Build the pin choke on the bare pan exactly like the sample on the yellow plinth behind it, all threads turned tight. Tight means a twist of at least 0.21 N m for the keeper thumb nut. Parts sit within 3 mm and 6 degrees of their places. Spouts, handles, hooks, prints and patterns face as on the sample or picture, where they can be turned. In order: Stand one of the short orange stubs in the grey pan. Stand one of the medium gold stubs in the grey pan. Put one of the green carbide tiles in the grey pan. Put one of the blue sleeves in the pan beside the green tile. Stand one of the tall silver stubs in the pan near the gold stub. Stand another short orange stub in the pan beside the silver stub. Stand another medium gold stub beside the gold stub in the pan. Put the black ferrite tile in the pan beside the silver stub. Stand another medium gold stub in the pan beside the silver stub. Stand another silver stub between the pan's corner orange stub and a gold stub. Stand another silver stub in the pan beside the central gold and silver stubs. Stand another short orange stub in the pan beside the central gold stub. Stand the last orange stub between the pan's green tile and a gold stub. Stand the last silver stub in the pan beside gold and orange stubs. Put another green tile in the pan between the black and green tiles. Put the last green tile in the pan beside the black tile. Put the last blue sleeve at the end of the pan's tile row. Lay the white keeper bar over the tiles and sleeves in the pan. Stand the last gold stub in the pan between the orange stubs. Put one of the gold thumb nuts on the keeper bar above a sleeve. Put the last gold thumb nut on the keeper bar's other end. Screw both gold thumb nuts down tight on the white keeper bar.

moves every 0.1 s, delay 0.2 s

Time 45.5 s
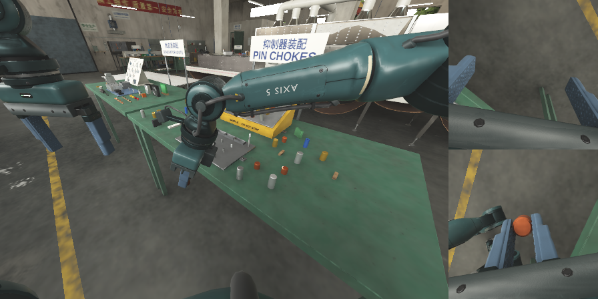C534 R477569317466594506519500598021e568505295 L428546315500600499401500510110e378518268 E506534

B540537475
B542538474
B542538474
B540536475
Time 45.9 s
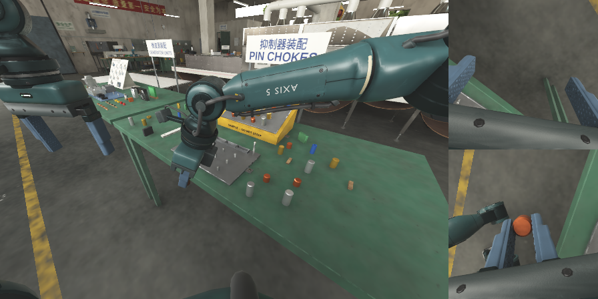C534 R477569317466594506519500598021e567505295 L428546315500600499401500510110e377518268 E506534

B539536475
B538536475
B537534477
B536533478
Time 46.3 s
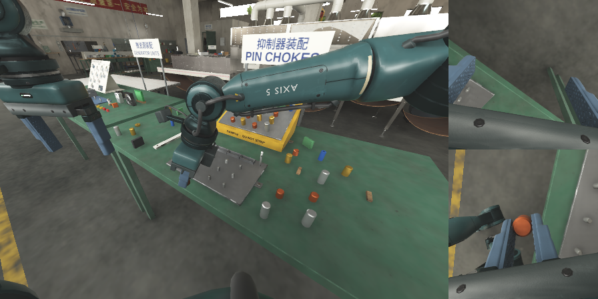C534 R477569317466594506519500598021e568505295 L428546315500600499401500510110e378518268 E506534

B533531479
B531529480
B529527481
B526524483
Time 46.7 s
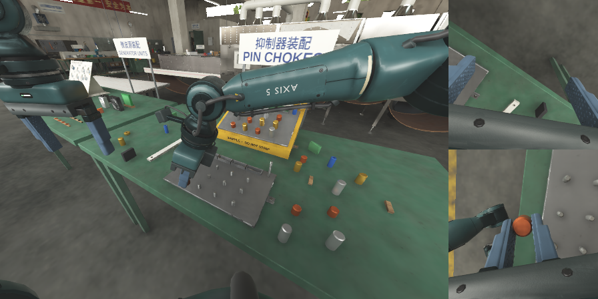C534 R477569317466594506519500598021e568505295 L428546315500600499401500510110e378518268 E506534

B524522485
B521520487
B517516489
B514513491
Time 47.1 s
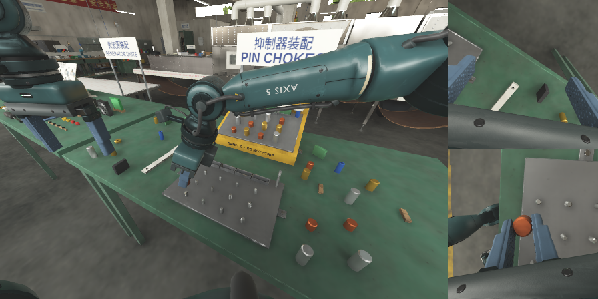C534 R477569317466594506519500598021e568505295 L428546315500600499401500510110e378518267 E506534

B511511493
B508508495
B505504497
hold
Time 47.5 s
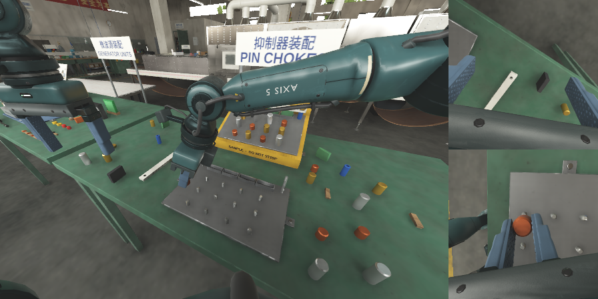C534 R477569317466594506519500598021e568505295 L428546315500600499401500510110e378518268 E506534

hold
hold
hold
hold
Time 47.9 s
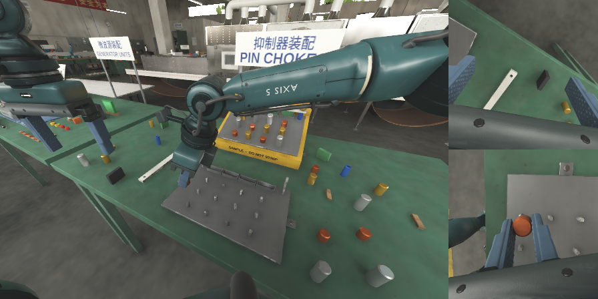C534 R477569317466594506519500598021e568505295 L428546315500600499401500510110e377518268 E506534

R499493498500498500500
R498490496500496500500
R498505496500492500500
R498523496500487500500
R499532497499485500500
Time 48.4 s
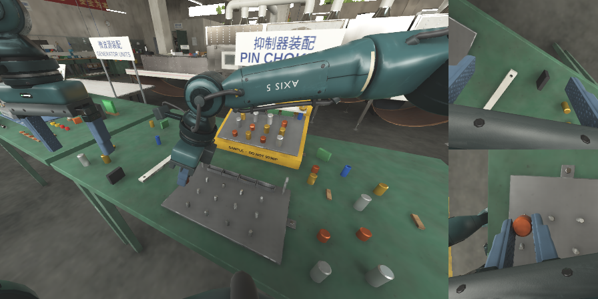C534 R477568316466594504512500599021e568505296 L428546315500600499401500510110e377518268 E506534

R500532498500486500500
R500526499500491500500
R500519499500496500500
R500510499
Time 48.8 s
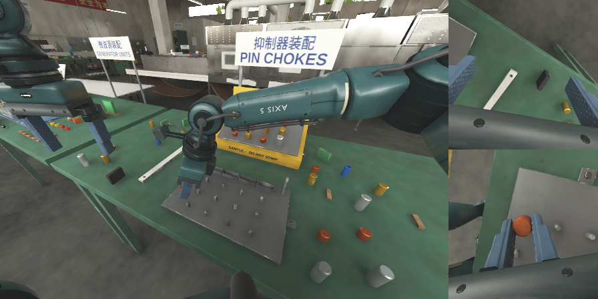C534 R476580315466594498494500600021e567515300 L428546315500600499401500510110e377518268 E506534

hold
hold
hold
R500501501
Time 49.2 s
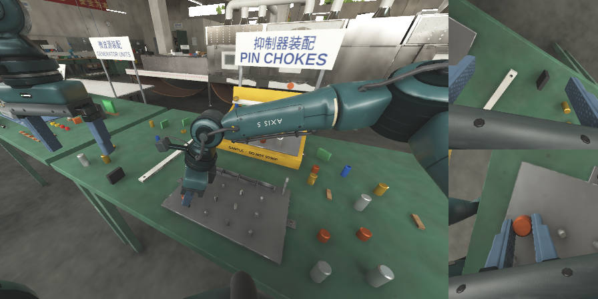C534 R476584315466594497492500600021e567516301 L428546315500600499401500510110e377518268 E506534

R500502501
R501504501
R501505501
R500506500
R500505500
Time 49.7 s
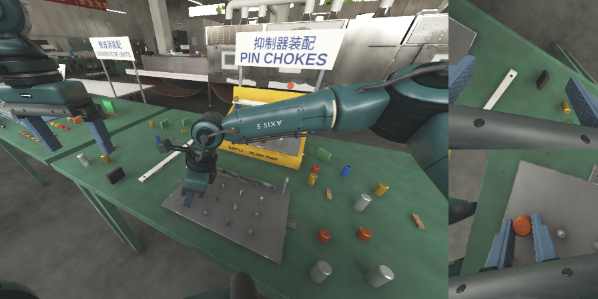C534 R476586315466594497492500600021e567517301 L428546315500600499401500510110e377518268 E506534

R500505500
R500506500
R500506500
R500505500
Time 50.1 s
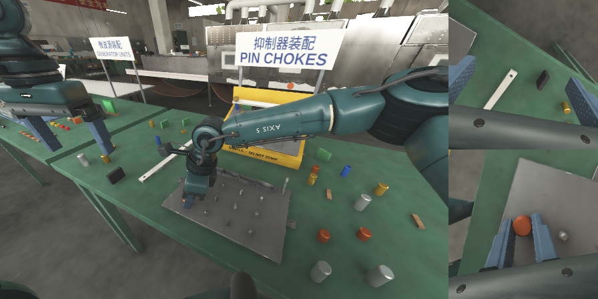C534 R476588315466594497492500600021e566518301 L428546315500600499401500510110e377518268 E506534

R500504500
hold
hold
R500500500500500500511
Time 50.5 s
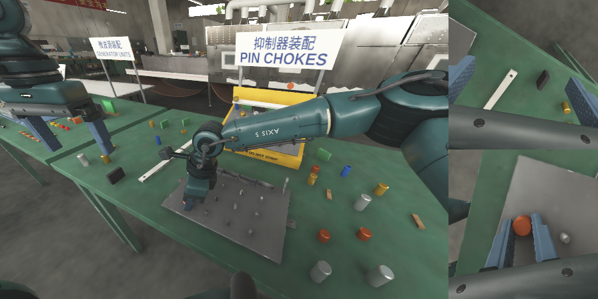C534 R476590315466594497492500600021e566519302 L428546315500600499401500510110e377518268 E506534

hold
hold
hold
R500498500
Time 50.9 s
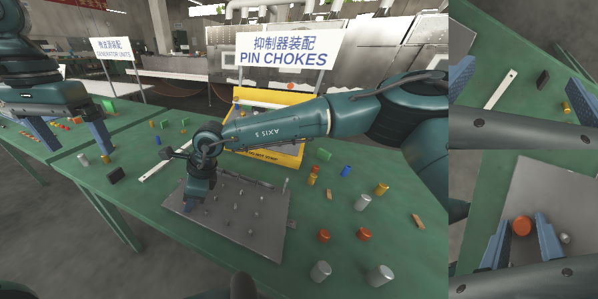C534 R476590315466594497492500600032e566519302 L428546315500600499401500510110e377518268 E506534

R500489500
R503478501500501500500
R517475505500504499500e515483492
R533476508500507498500
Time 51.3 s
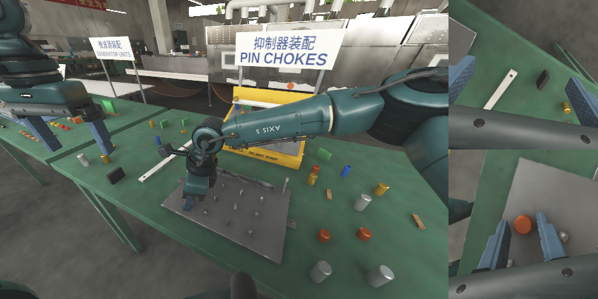C534 R477585315466594497493500600032e567517301 L428546315500600499401500510110e377518268 E506534

R543483511500511498500
R548489512500513498512
R551492513500515497500
R551494513499516497500
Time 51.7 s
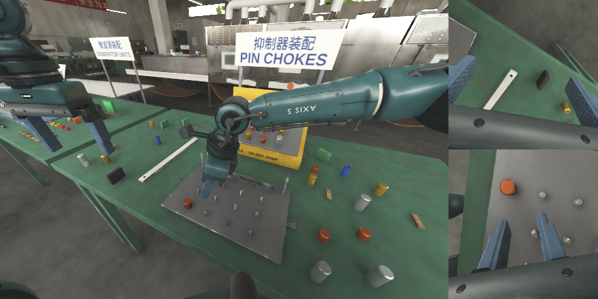C534 R495577320468595503508500600038e582511295 L428546315500600499401500510110e377518268 E506534

R551494513499517497500
R552494513499517497500e531493478
R552494512499517497500
R551494512499517497500
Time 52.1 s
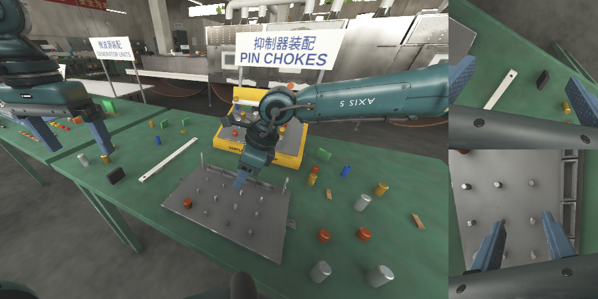C534 R517574325474596509533500594044e597508286 L428546315500600499401500510110e377518268 E506534

R550494513498517497500
R551494513498517497500
R551494513499517497500e519500480
R552494512499517497500e517500481
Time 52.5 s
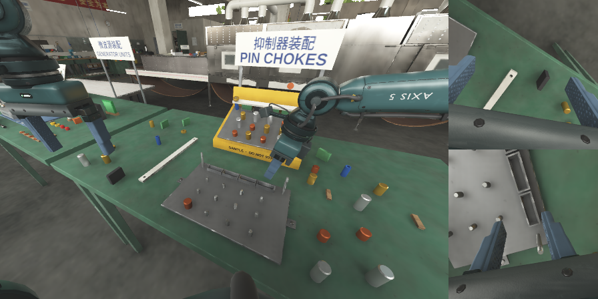C534 R540571331480597513557501582044e609509277 L428546315500600499401500510110e377518268 E506534

R551495512498516497500e515502484
R550500512498514497500
R546510511498513498500
R538519508498511499500
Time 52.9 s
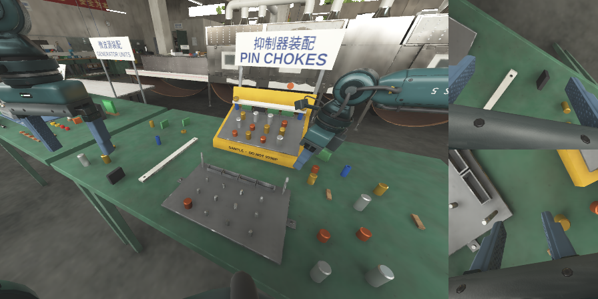C534 R563570336487598514575500566044e616510269 L428546315500600499401500510110e377518268 E506534

R524522505499507499500
R510521502500503499500
R502513501
hold
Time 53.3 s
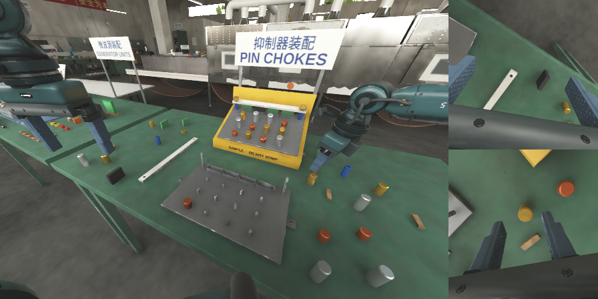C534 R574578339490599514582500557044e619515268 L428546315500600499401500510110e377518268 E506534

hold
hold
R499507500500500500492
R498515500
R498520500e503513504
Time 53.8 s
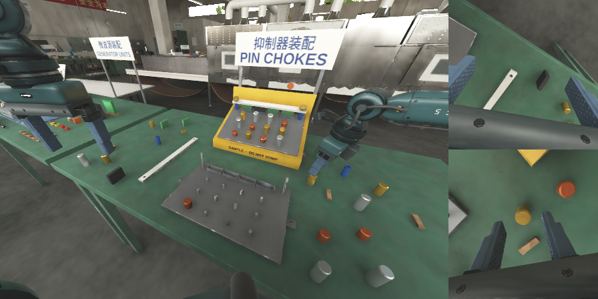C534 R574581339490599514582500557044e620515269 L428546315500600499401500510110e377518268 E506534

R499519500
R500515500
R500510500
hold
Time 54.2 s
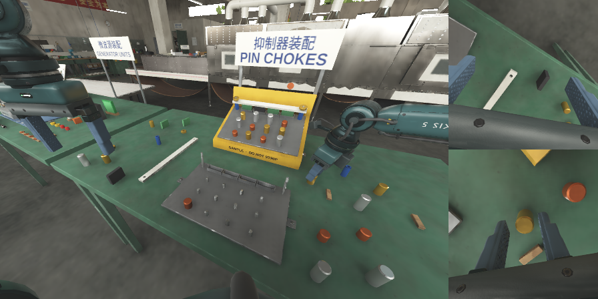C534 R574589339490599514582500557036e620520270 L428546315500600499401500510110e377518268 E506534

hold
hold
R500500500500501501464
hold
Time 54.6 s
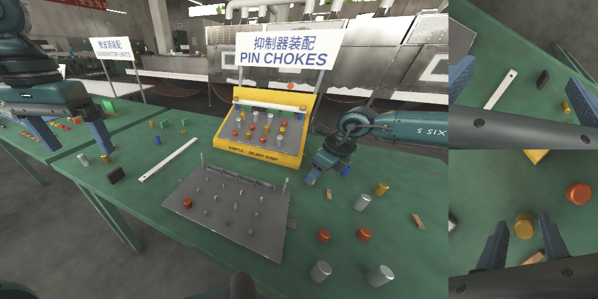C534 R574590339490599514582500557036e620520270 L428546315500600499401500510110e377518268 E506534

R501500500500500500500
hold
R500500500
hold
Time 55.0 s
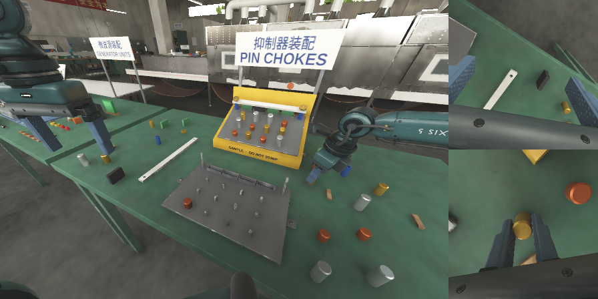C534 R574590339490598514582501557021e621520270 L428546315500600499401500510110e377518268 E506534

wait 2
R495491500
R488482500
R473481500
R459486500
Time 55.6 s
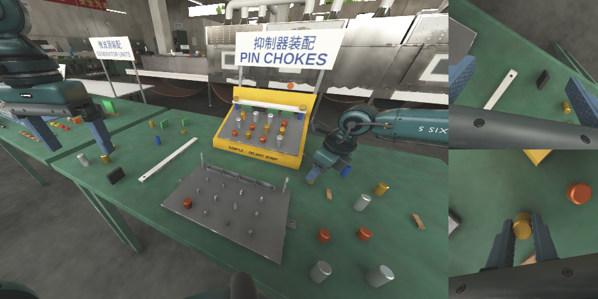C534 R571586339490598514582501557021e620519271 L428546315500600499401500510110e377518268 E506534

R451490499e475484520
R449493497
R449494492501500500500
R451495487
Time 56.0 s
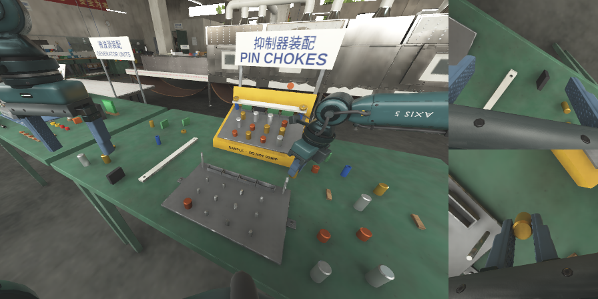C534 R551581338490599514582500557021e609512279 L428546315500600499401500510110e377518268 E506534

R453495481
R455495477
R457495472e474485508
R459496469e474484505
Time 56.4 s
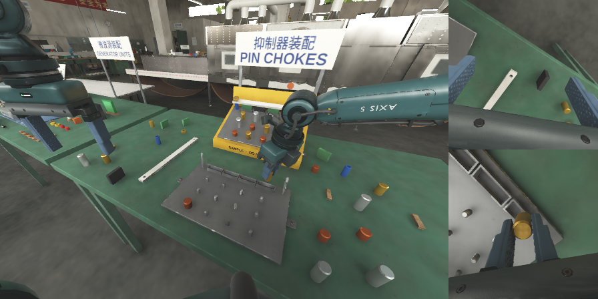C534 R530579330490598515582500557021e598508285 L428546315500600499401500510110e377518268 E506534

R461498469e474486505
R466501472e474490506
R476506480e480495506
R486510488e487500505
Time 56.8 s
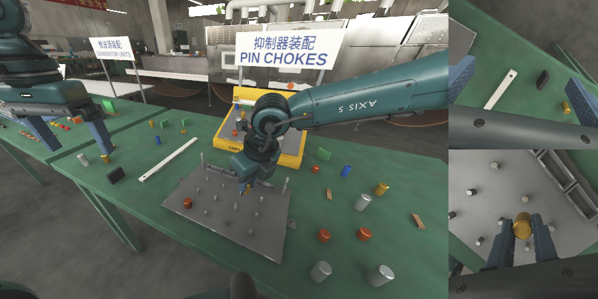C534 R512579316490598515582500557021e586501288 L428546315500600499401500510110e378518268 E506534

R494508494e494501503
hold
R500500500
hold
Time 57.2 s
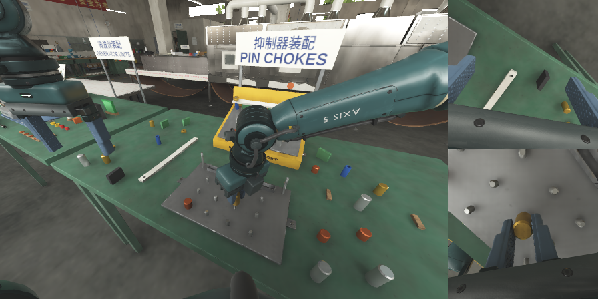C534 R509582314490598514582500557021e583501289 L428546315500600499401500510110e377518268 E506534

R500500501
R500501501
R501503501
R501505501
R500506500
R500506500
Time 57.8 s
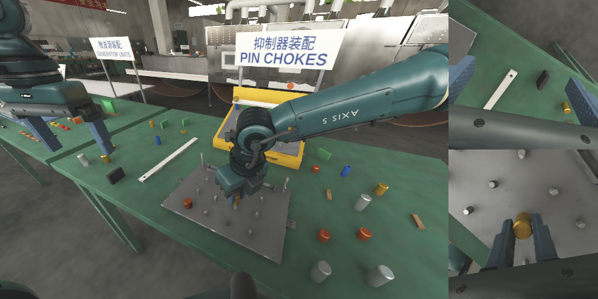C534 R509583314490598514582500557021e583502290 L428546315500600499401500510110e377518268 E506534

R500505500
R500505500
R500505500
R500505500
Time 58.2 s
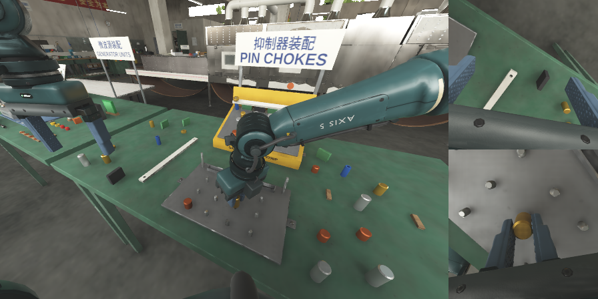C534 R509585314490598514582500557021e582503290 L428546315500600499401500510110e377518268 E506534

R500505500
R500504500
R500502500
hold
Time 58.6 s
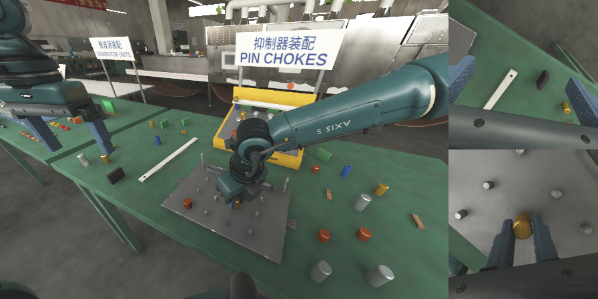C534 R509588314490598514582500557021e582504291 L428546315500600499401500510110e377518268 E506534

hold
R500500500500500500511
hold
hold
hold
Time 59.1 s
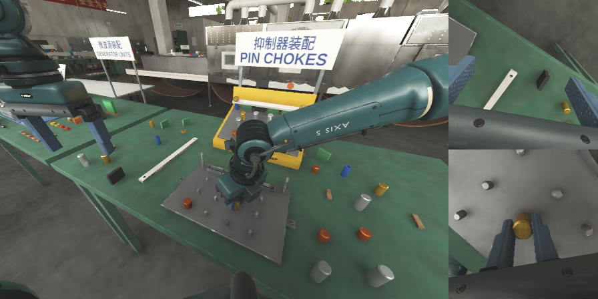C534 R509588314490598514582500557027e582504291 L428546315500600499401500510110e377518268 E506534

R500495500
R500483500
R507475505
R521474514
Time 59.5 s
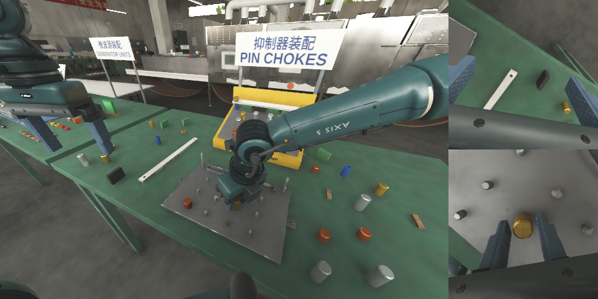C534 R509586314490598514582500557032e583503290 L428546315500600499401500510110e377518268 E506534

R534481522500501500500
R542489526501501501500
R545496528501501501503e532509486
R547499529501502500500
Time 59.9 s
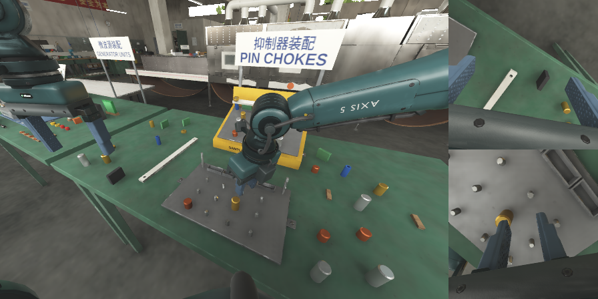C534 R520577321490598515583500556032e595504285 L428546315500600499401500510110e377518268 E506534

R546499529501502500500
R546499528501502500500
R546499529502502500500
R546499529502502500500
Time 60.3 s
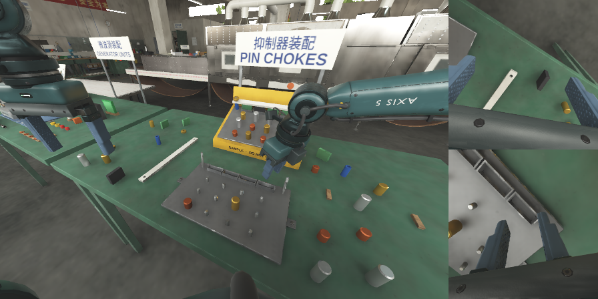C534 R543575335489598517584500554035e607509279 L428546315500600499401500510110e377518268 E506534

R546499529501502500500
R546499529501502501500e510509495
R546499529502502501500e507508497
R546499529e504508500
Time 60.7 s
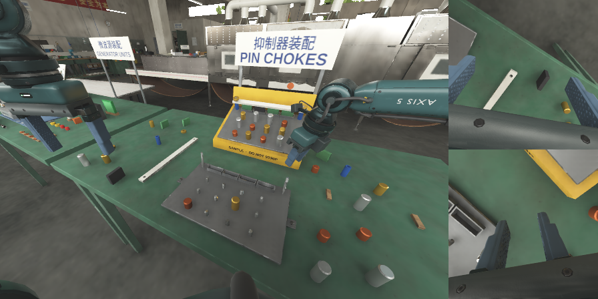C534 R561575347488598519586500552035e613514276 L428546315500600499401500510110e377518268 E506534

R547499529501502500500
R546499529502502500500
R545500528
R544502528501501500500
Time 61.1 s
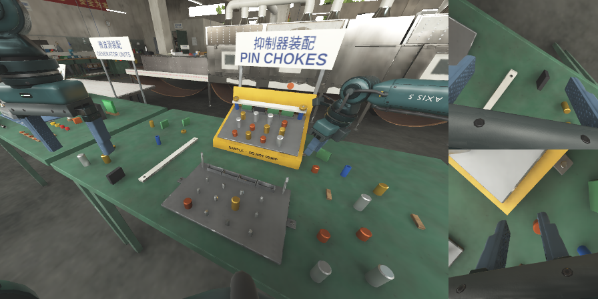C534 R582575359488597521587501549035e614519278 L428546315500600499401500510110e377518268 E506534

R536506524501501500500
R524511516501501499500
R512510508
R504505503
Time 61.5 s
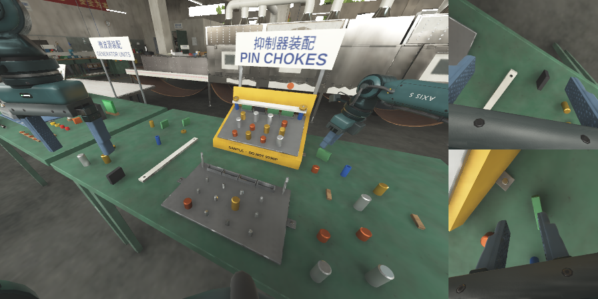C534 R599577370487597522588501548035e610524283 L428546315500600499401500510110e377518268 E506534

hold
hold
R499507500500499501491
R498515499500498502500
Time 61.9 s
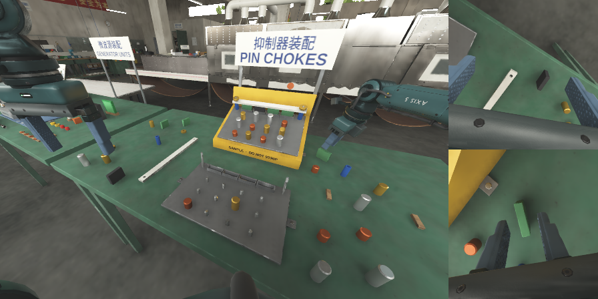C534 R601579371488597522588500548035e610525284 L428546315500600499401500510110e377518268 E506534

R498519499
R499518500
R500514500
R500510500
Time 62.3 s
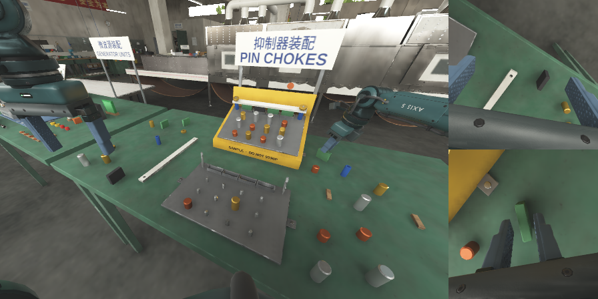C534 R601586371486596522587501549026e611528284 L428546315500600499401500510110e377518268 E506534

R500505500
hold
hold
R500500500500500500474
